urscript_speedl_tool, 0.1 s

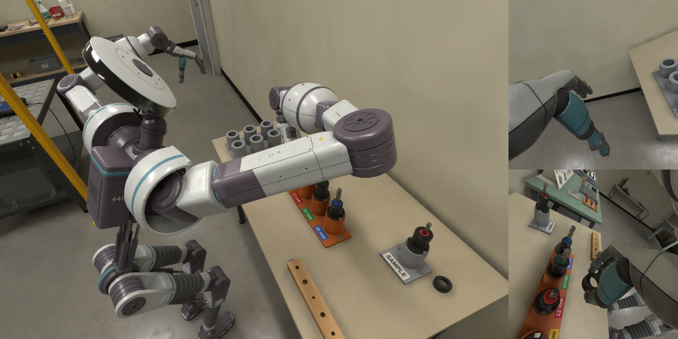R 84 693 755, 0 100 0, 6 0 -100, 40, tips 22 28 153, 34 88 155, 9 88 154. L -396 586 1423, 0 100 0, -75 0 -66, 119, tips 22 14 152, 30 -130 154, 6 -130 154. Camera 916, -7 68 73, 99 10 0

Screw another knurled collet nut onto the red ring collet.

speedl(in_tool([0.155, -0.127, -0.100, -0.01, 0.00, 0.42]), a=5) # right
rq_move(201) # right
set_thumb([0.000, 0.000, 0.000]) # right
set_index([0.000, 0.000, 0.000]) # right
set_middle([0.000, 0.000, 0.000]) # right
speedl(in_tool([0.002, -0.003, 0.000, 0.00, 0.00, 0.00]), a=5) # left
rq_move(0) # left
set_thumb([0.000, 0.000, 0.000]) # left
set_index([0.000, 0.000, 0.000]) # left
set_middle([0.000, 0.000, 0.000]) # left
